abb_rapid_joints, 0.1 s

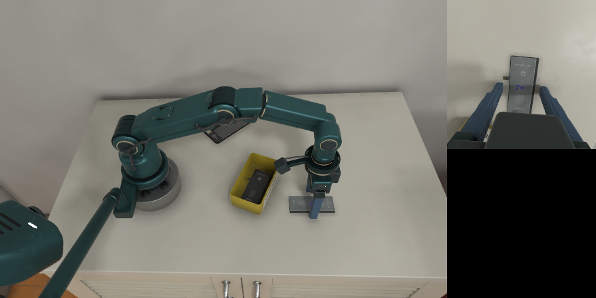R joints 2 62 47 0 71 -2, 400 -53 18, 0 0 -100, 0 -100 0, 61. Camera 267 -475 732, -9 63 -77, 100 5 -8
MoveAbsJ [1.8,62.1,46.6,0.1,71.4,-1.8], vmax, fine, tool0;
g_MoveTo 61.0;

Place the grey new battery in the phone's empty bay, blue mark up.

MoveAbsJ [1.9,62.3,48.0,0.1,69.8,-2.3], vmax, fine, tool0;
